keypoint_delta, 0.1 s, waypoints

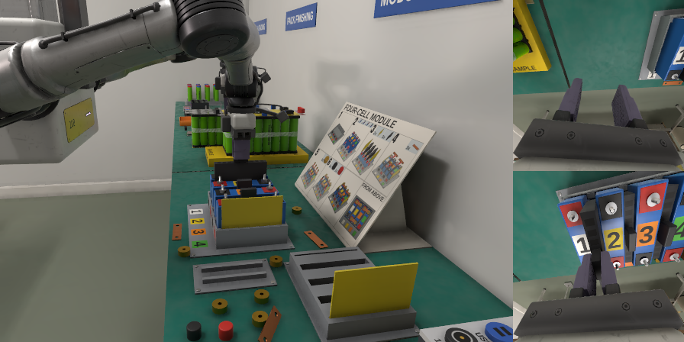R -34 247 875, 0 100 0, 20 0 -98, 11. L -70 174 1105, 0 100 0, -6 0 -100, 46. Base. Camera 1164, 1 32 95, 100 -2 0

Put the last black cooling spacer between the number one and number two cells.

R499528500503500495501500504 L500500500501500499500500499 B500500500
